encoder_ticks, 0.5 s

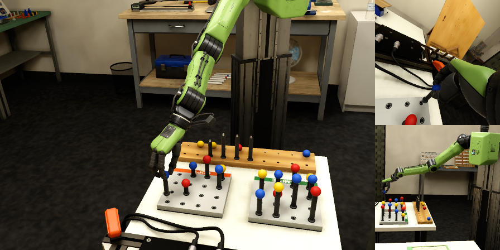R joints 27 39 46 -46 50, 538 -628 130, 8 -14 -99, 49 -86 16, 16, tips 16 32 124, 24 61 125, 5 65 125, -10 43 55. Torso joints 794. Camera 1395 -788 742, -85 23 -47, 28 96 -5
2360,2488,2567,1527,2620,16,16,32,124,24,61,125,5,65,125,-10,43,55,794

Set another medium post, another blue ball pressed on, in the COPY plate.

2378,2480,2514,1575,2598,1,17,54,116,22,49,121,5,52,120,-10,43,55,794
